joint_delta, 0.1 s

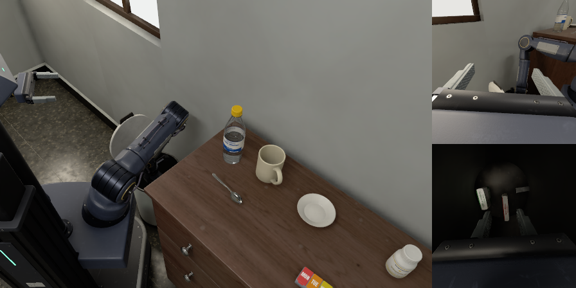R joints 29 77 7 102 60 -31 136, 388 -261 265, 8 -8 -99, -72 -69 0, 47. L joints 2 14 -5 114 73 73 44, 423 65 842, 16 -98 -9, -98 -15 -12, 110. Torso joints 200. Camera -583 -483 1655, 66 -4 -75, -3 -100 3

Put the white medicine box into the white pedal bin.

R482423524591488447543500
